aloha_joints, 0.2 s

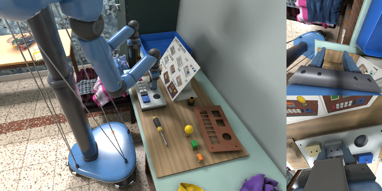R joints -37 8 95 0 -103 37, 404 26 875, 0 0 -100, -1 -100 0, 48. L joints 24 -8 121 0 -113 -115, 350 338 919, 0 0 -100, 100 -1 0, 55. Torso joints 753. Base. Camera 111 -872 1681, 18 70 -69, 97 -24 0
[0.427, -0.134, 2.103, 0.001, -1.968, -2.007, 0.58, -0.640, 0.136, 1.664, 0.000, -1.798, 0.648, 0.51, 0.753, 0.000, 0.000, 0.000]

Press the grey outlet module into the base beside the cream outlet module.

[0.427, -0.132, 2.102, 0.001, -1.968, -2.007, 0.58, -0.640, 0.135, 1.636, 0.000, -1.769, 0.648, 0.40, 0.753, 0.000, 0.000, 0.000]
